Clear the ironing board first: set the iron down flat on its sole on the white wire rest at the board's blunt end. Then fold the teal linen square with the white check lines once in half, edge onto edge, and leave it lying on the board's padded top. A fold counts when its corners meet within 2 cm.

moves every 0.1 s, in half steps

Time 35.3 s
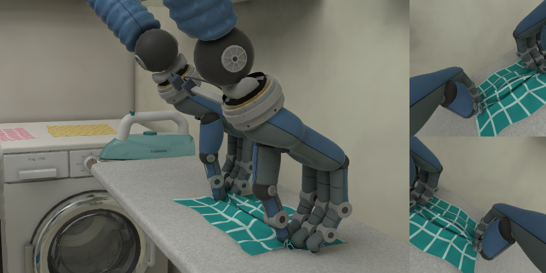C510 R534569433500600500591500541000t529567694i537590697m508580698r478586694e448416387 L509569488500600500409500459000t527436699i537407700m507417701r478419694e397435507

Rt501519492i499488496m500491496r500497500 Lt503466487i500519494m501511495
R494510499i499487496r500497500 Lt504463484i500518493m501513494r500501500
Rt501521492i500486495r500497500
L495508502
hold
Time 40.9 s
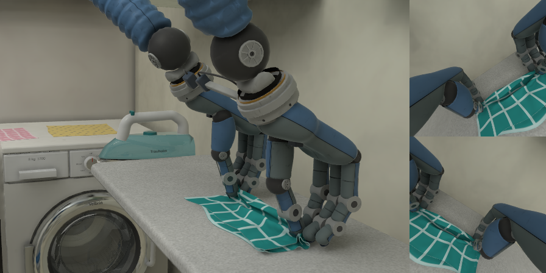C510 R540568436500600501591500541000t529567694i537590698m506578698r478581694e449417388 L515568490500600500409500459000t528434698i538410699m506419700r478420694e398438507

R502498501t500510496i500493497m501503499r500508501 L499500502t501480491i499508496m501501497r500492501
R504498502t498488501i500509500m500520501r500515500 L503498504t499507498i499491500m501487499r500484500
R507498504t497473503i500520501m500529501r500532502 L506498506t498524500i499481501m500478500r500467502
R506498506t498469504i500522502m500523501r500524500 L506498506t498532501i499479501m500471501r500475500
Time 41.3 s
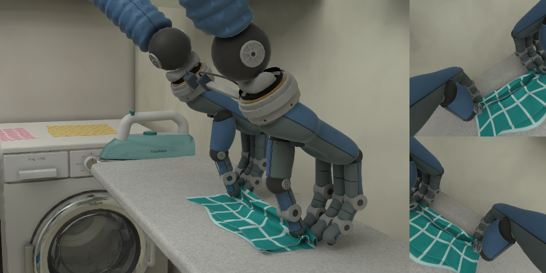C510 R541568436500600501591499541013t527557695i537598698m507595699r478597694e449418388 L516568490500600500409500459009t528439696i537401699m507407699r478402695e398439507

R506498506t499480503i500514502m500517501r500515499 L506498506t498525501i500486501m500482500r500485499
R504498505t500493501 L506498506t499510500i500495500m500491500
R506496506 L504498505
R507494504 L504494505
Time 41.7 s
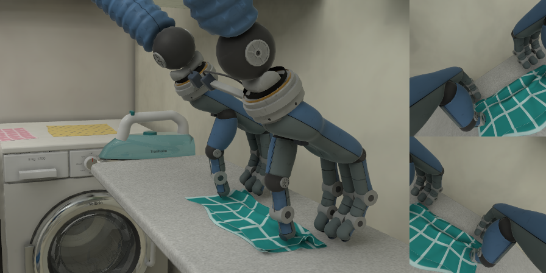C510 R542567437500600501591499541048t527537698i537612700m507612700r478612694e450419388 L518567491500600500409500459049t526463698i537388700m507389699r478388694e398440508

R505478503 L503478504
R500458500 L499460502
R495430493 L487440499502500496500
R488414484 L470432497502500492500i500501500
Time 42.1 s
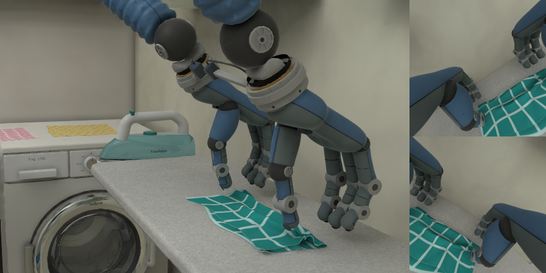C510 R543561437501600501591499541049t527537698i537612700m507612700r478612693e448415387 L518562492501600501409501459049t526463698i537388700m507388700r478387694e397437509

R479424468 L451450498506500485500e472424489
R471442457 L439474499509500480500e473432483
R469460449 L430498498513500477500e478446479
R467466443 L426508498513500475500
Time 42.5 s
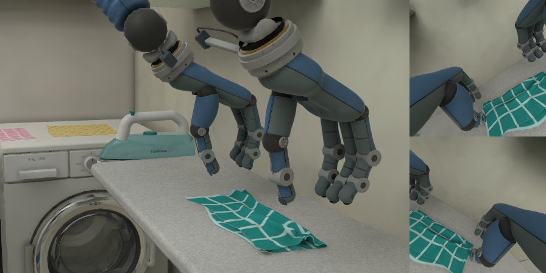C510 R539549430501600501591498541049t527538698i537612700m507612700r478612693e442405381 L510554492513599505410514459048t526463698i537389700m507388700r478387694e391422506

R465466440 L421514498513500475500
R462464436 L428524497510500478500
R460464432 L440544497506500485500
R464466437 L460556498504500493500
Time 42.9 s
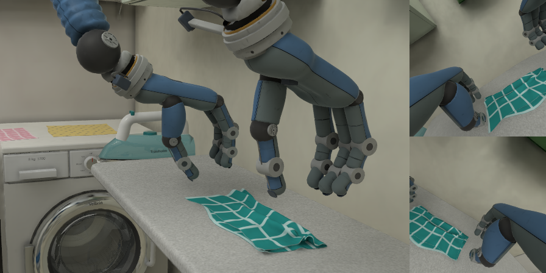C510 R533543420502600501591498541049t527538698i537612700m507612700r478612693e438397370 L499557491529595512413531461048t526463698i537389700m507388700r478387694e390420507

R471474450 L479556500
R479484468 L493540501
hold
hold
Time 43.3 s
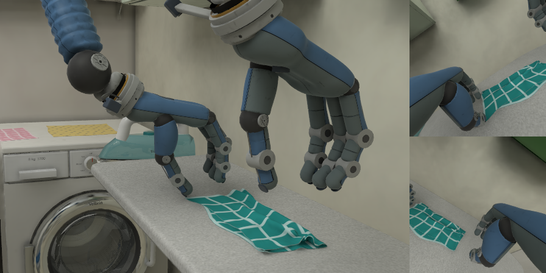C510 R530540413501600502591498541049t527538698i537612700m507612700r478612693e435393364 L497565491529595513414532461048t526463698i537389700m507388700r478387694e393425507

R496500500
hold
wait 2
L497502501
L497506501
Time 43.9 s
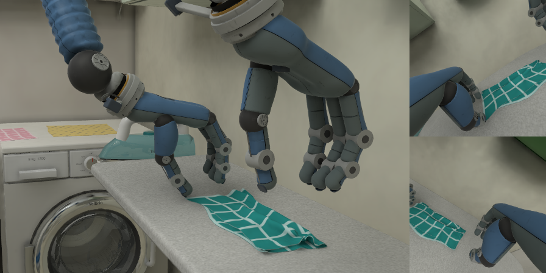C510 R529540412500600501591499541049t527538698i537612700m507612700r478612693e435393364 L497565491529595513413531461048t526463698i537389700m507388700r478387694e393425507

L496510503499500502500
L496506503
hold
L497498501
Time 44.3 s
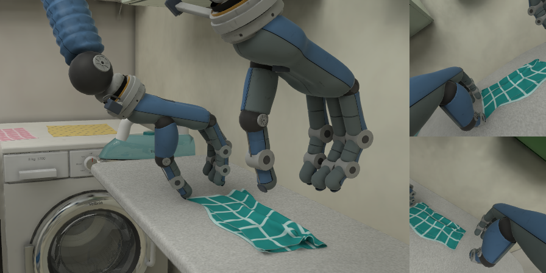C510 R529540412500600501591499541049t527538698i537612700m507612700r478612693e435393364 L497566491528595513413530461048t526463698i537389700m507388700r478387694e393425507

hold
L502500501
L506502501
L508502502
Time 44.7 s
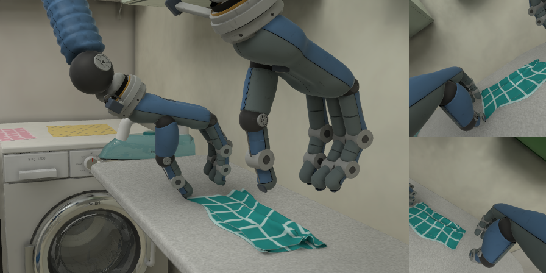C510 R529540412500600501591499541049t527538698i537612700m507612700r478612693e435393364 L497566491528595513413530461048t526463698i537389700m507388700r478387694e393426507

L509500500
L511498501
L511498501
L511498501
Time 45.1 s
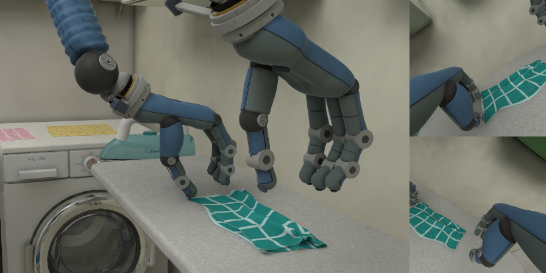C510 R529540412500600501591499541049t527538698i537612700m507612700r478612693e435393364 L500565491528595513413530461048t526463698i537389700m507388700r478387694e393426506

L511500501
L510498503
L508498502
hold
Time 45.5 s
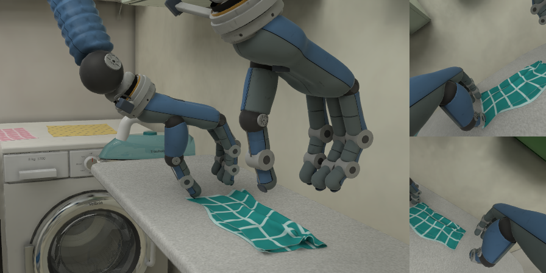C510 R529540412500600501591499541049t527538698i537612700m507612700r478612693e435393364 L502565492527595513413530461048t526463698i537389700m507388700r478387694e394427505

L502500501
hold
hold
L497500501
hold
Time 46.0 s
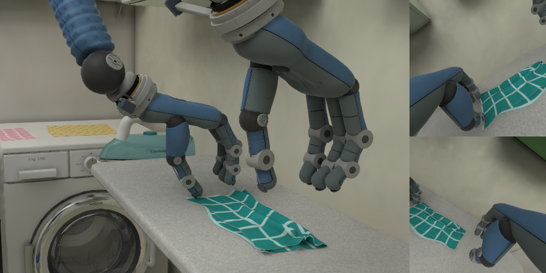C510 R529540412500600501591499541049t527538698i537612700m507612700r478612693e435393364 L502565492528595513413530461048t526463698i537389700m507388700r478387694e394427505

L497488501
L497470501
L494442503
L489418508
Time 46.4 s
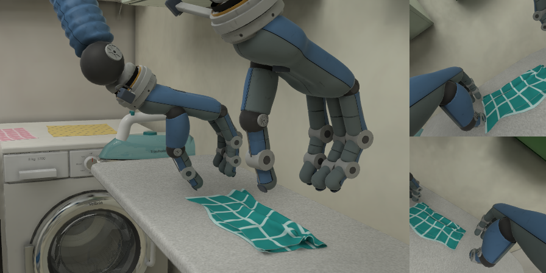C510 R529540412500600501591499541049t527538698i537612700m507612700r478612693e435393364 L502559492528595513413531461048t526463698i537389700m507388700r478387694e392424505

L479404522498500504500
L467406543493500512500
L457418558491500520500
L453428565490500522500e440424526
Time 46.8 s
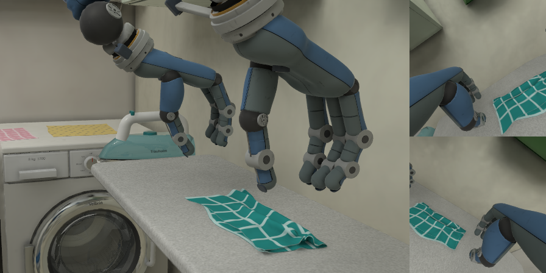C510 R529540412500600501591499541049t527538698i537612700m507612700r478612693e435393364 L496544499521597510411523460048t526463698i537389700m507388700r478387694e383409508

L457442554492500518500
L466456541492500514500
L477474526
hold
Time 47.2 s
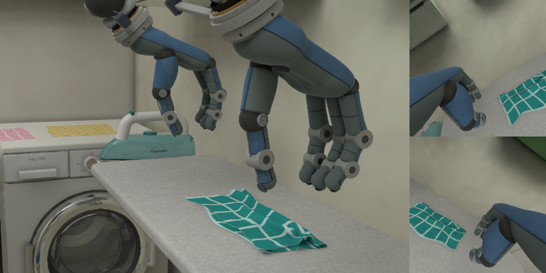C510 R529540412500600501591499541049t527538698i537612700m507612700r478612693e435393364 L491537505514599505410515460048t526463698i537389700m507388700r478387694e375400511

hold
hold
hold
hold
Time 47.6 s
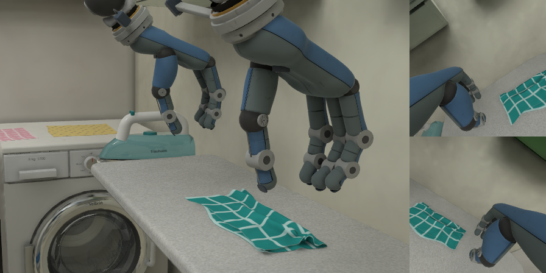C510 R529540412500600501591499541049t527538698i537612700m507612700r478612693e435393364 L491536505514599505410515459048t526463698i537389700m507388700r478387694e375399511

L500516491502500496500
L505534478504500493500
L511560458507500488500
L518574446509500484500
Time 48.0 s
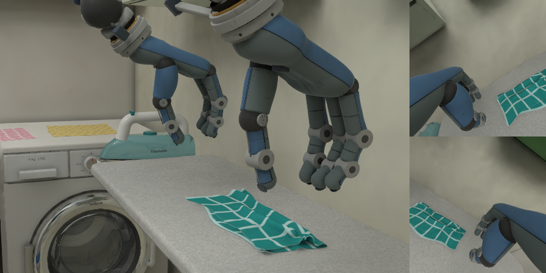C510 R529540412500600501591499541049t527538698i537612700m507612700r478612693e435393364 L493542501518598508411520460048t526463698i537389700m507388700r478387694e378403510

L518584442510500482500
L518588446509500480500
L511590458
L507590474
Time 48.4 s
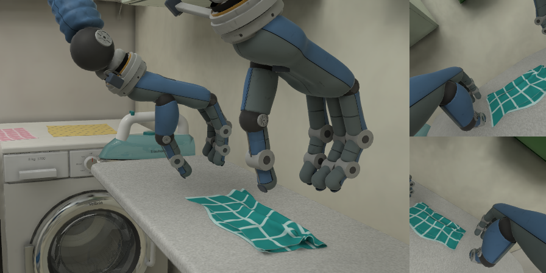C510 R529540412500600501591499541049t527538698i537612700m507612700r478612693e435392364 L496555493526596513413529461048t526463698i537389700m507388700r478387694e388416506

L502574488
L499554497
L497530501
hold
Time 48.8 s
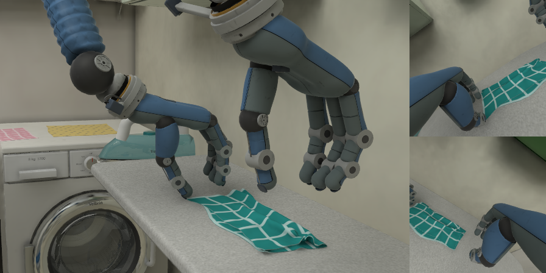C510 R529540412500600501591499541049t527538698i537612700m507612700r478612693e435392364 L497566492527595513413530461048t526462698i537389700m507388700r478387694e393425505

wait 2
Lt501500500
R497500501 L497502501
L500502500501500498500
L505504498t501500501
L510504499
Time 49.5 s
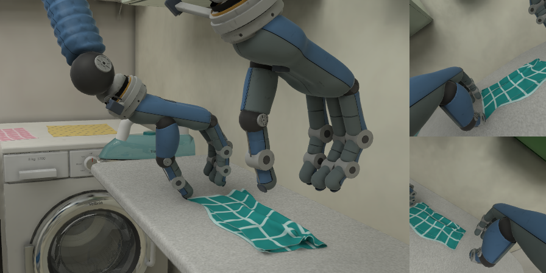C510 R529540412500600501591499541049t527538698i537612700m507612700r478612693e435393364 L497566492528595513413530461048t526462698i537389700m507388700r478387694e393426505

L513504501501500498500
L512504502
L512504502
L510504503
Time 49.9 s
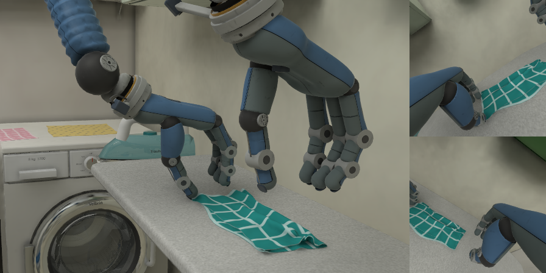C510 R529540412500600501591499541049t527538698i537612700m507612700r478612693e435393364 L500566492527595513413530461048t526462698i537389700m507388700r478387694e394426505

L511504504
L511504504
L511504504t501500500
L508504502
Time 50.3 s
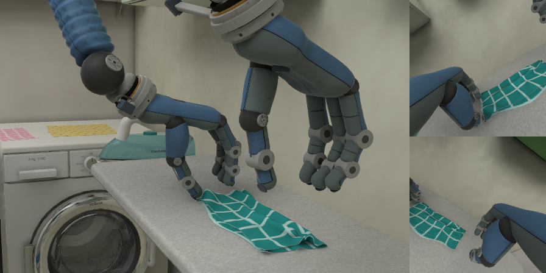C510 R529540412500600501591499541049t527538698i537612700m507612700r478612693e435393364 L502566492527595513413530461048t526462698i537389700m507388700r478387694e394427504

Lt501500499
hold
hold
Lt501501500
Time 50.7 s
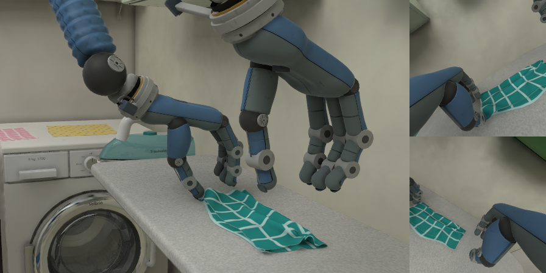C510 R529540412500600501591499541049t527538698i537612700m507612700r478612693e435393364 L503566492528595513413531461047t527462697i537389700m507388700r478387694e394428504

hold
L497500501
L497482501e495494509
L497460501499500497500e488478509
L492426507t500500501
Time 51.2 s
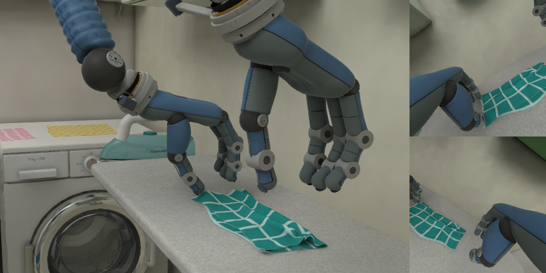C510 R529540412500600501591499541049t527538698i537612700m507612700r478612693e435393364 L503562492529595513413532461048t527462698i537389700m507388700r478387694e393426505

L483406514498500499500
L467404532495500509500t499500500
L453412547492500518500
L446424557490500522500
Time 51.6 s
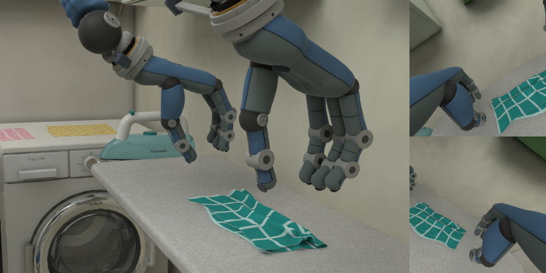C510 R529540412500600501591499541049t527538698i537612700m507612700r478612693e435392364 L497546497524597511412526460048t527462698i537389700m507388700r478387694e385412508

L444436556490500522500
L453450547493500517500
L466466534493500512500
L480482521
